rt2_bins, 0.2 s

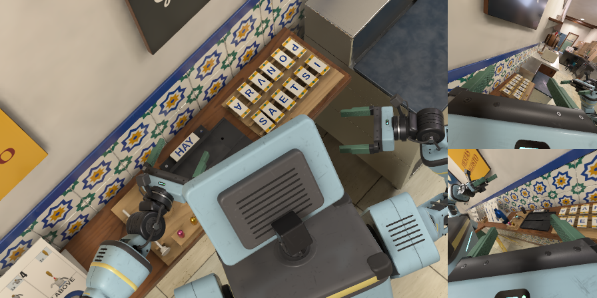R 358 -244 282, 42 90 -16, 84 -45 -30, 110. L 429 156 405, 72 -68 -12, -68 -73 11, 110. Base. Camera -204 112 1887, 37 -3 -93, -37 -92 -12

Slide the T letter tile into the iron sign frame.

0 128 128 128 128 128 128 0 128 128 128 128 128 128 0 129 116 134
